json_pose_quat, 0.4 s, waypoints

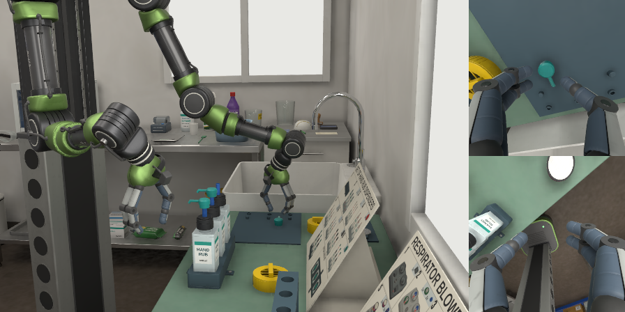R 450 -270 223, 0 0 -100, -22 -98 0, 56, tips 0 -37 145, 12 36 146, -12 36 147. L 452 392 66, 4 -1 -100, -100 8 -4, 40, tips 0 28 145, 12 -28 147, -12 -28 146. Base. Camera 1155 -1097 592, -49 85 -20, 87 50 -2
{"right": {"position": [0.450, -0.270, 0.223], "rotation": [0.002, 0.994, -0.111, 0.000], "gripper": 0.056, "thumb": [0.000, -0.037, 0.145], "index": [0.012, 0.036, 0.146], "middle": [-0.012, 0.036, 0.147]}, "left": {"position": [0.452, 0.392, 0.066], "rotation": [0.014, -0.676, 0.736, -0.017], "gripper": 0.040, "thumb": [0.000, 0.028, 0.145], "index": [0.012, -0.028, 0.147], "middle": [-0.012, -0.028, 0.146]}, "base": [0.000, 0.000, 0.000]}

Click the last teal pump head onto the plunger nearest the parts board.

{"right": {"rotation": [0.001, 0.994, -0.111, 0.000], "index": [0.012, 0.036, 0.147], "middle": [-0.012, 0.036, 0.146]}, "left": {"position": [0.453, 0.391, 0.030], "rotation": [0.014, -0.675, 0.737, -0.017], "gripper": 0.033, "thumb": [0.000, 0.027, 0.146], "index": [0.012, -0.026, 0.146], "middle": [-0.012, -0.026, 0.146]}}
